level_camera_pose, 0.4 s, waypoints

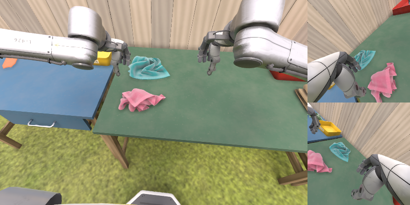R 188 325 431, 0 100 0, -10 0 99, 56, tips 13 15 134, 25 87 135, 7 87 135, -11 87 132. L -129 375 481, 0 100 0, -29 0 -96, 56, tips 13 -15 134, 25 -86 135, 6 -87 135, -11 -87 131. Base. Head 6 52. Camera 630, 0 78 62, 100 0 0
R547581358500600500490500599056t500500500i500500500m500500500r500500500 L468594370500600500471500404056t500500500i500500500m500500500r500500500 B500500500 E500500

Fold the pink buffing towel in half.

R547582358500600500490500599056i500499500r500501500 L468594371500600500472500404056t500501501i500499500 B438463501 E496500
